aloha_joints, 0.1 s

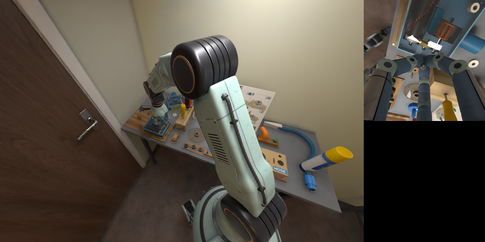R joints -9 30 95 -1 48 65, 507 81 110, 0 0 -100, 57 -82 0, 1, tips 0 -10 146, 6 4 145, -8 4 145. Torso joints 285. Base. Camera 40 176 690, 56 -28 -78, -45 -89 0
[-0.155, 0.522, 1.664, -0.023, 0.834, 1.139, 0.01, 0.000, -0.010, 0.146, 0.006, 0.004, 0.145, -0.008, 0.004, 0.145, 0.285, 0.000, 0.000, 0.000]

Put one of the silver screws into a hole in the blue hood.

[-0.168, 0.636, 1.445, -0.031, 0.931, 1.201, 0.00, 0.000, -0.008, 0.145, 0.004, 0.002, 0.144, -0.005, 0.003, 0.144, 0.285, 0.000, 0.000, 0.000]
